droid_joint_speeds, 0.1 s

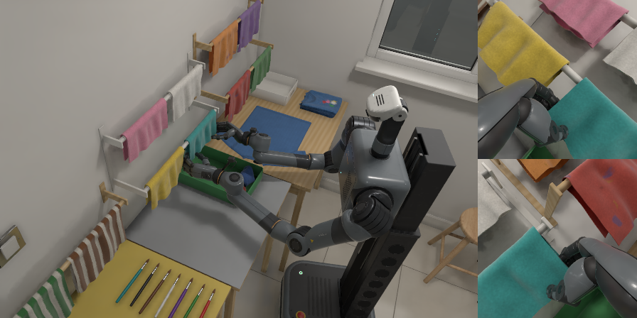R joints 2 20 -6 100 -45 -23 146, 662 -307 215, 90 42 -10, 43 -90 10, 25, tips 17 26 123, 25 68 124, 6 68 124, -14 67 121. L joints 35 -2 -32 62 -69 -17 169, 720 -138 223, 52 -85 -9, -85 -51 -11, 24, tips 17 -27 123, 25 -67 125, 6 -68 125, -14 -66 121. Torso joints 618. Base. Camera 465 1039 1346, 4 -73 -68, -99 -12 7

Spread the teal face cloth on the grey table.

[0.00, 0.00, 0.00, 0.00, 0.00, 0.00, 0.00, 0.79, 0.000, 0.023, -0.001, 0.000, 0.000, 0.000, 0.000, 0.021, 0.000, 0.001, -0.024, 0.000, 0.00, 0.00, 0.00, 0.00, 0.00, 0.00, 0.00, 1.00, 0.009, -0.125, -0.048, 0.000, 0.070, -0.020, 0.000, 0.042, -0.010, 0.000, 0.000, 0.000, 0.000, 0.000, 0.000, 0.00]
